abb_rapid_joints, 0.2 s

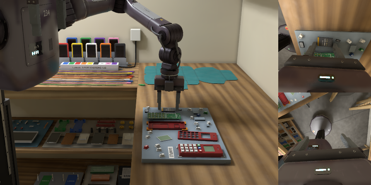R joints 170 40 -100 133 -73 72 -170, 230 -105 401, 0 0 -100, 0 -100 0, 110. L joints 109 67 -129 102 -67 3 45, 435 379 36, 0 0 -100, 98 21 -1, 57. Torso joints 699. Base. Camera 697 -893 530, -27 91 -32, 96 29 0
T_ROB_R: MoveAbsJ [169.7,39.5,-100.1,133.0,-72.9,72.5,-170.3], vmax, fine, tool0;
T_ROB_R: g_MoveTo 110.0;
T_ROB_L: MoveAbsJ [109.1,67.5,-129.5,102.0,-67.3,2.9,44.7], vmax, fine, tool0;
T_ROB_L: g_MoveTo 57.2;
Set_torso [699.5];
Set_base [0.0,0.0,0.0];

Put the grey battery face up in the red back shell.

T_ROB_R: MoveAbsJ [169.6,39.6,-100.0,133.2,-72.8,72.4,-170.0], vmax, fine, tool0;
T_ROB_L: MoveAbsJ [105.6,68.3,-126.2,101.7,-67.3,1.3,44.5], vmax, fine, tool0;
T_ROB_L: g_MoveTo 49.2;
Set_base [0.0,-0.2,0.0];
